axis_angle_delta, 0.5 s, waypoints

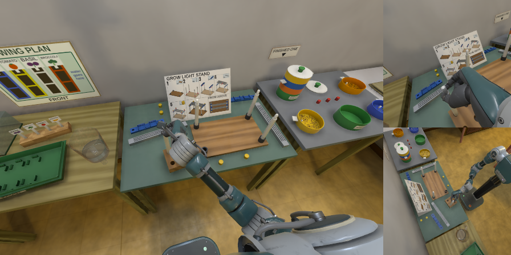R 555 -17 243, 52 56 -65, 74 -67 0, 0, tips 15 37 124, 16 60 125, 7 44 64, -10 41 57, -22 41 52. Base. Head -15 52. Camera 125 -22 797, 59 -16 -79, -26 -97 0

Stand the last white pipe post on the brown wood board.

position: -0.1 -0.9 3.2; rotation: 0.16 -0.20 -0.97 0.3; gripper: 0.0; thumb: 0.1 1.1 -0.3; index: 0.2 -1.0 -0.3; middle: 0.0 0.0 -0.1; ring: -0.1 0.2 -0.1; little: 0.0 0.0 -0.1
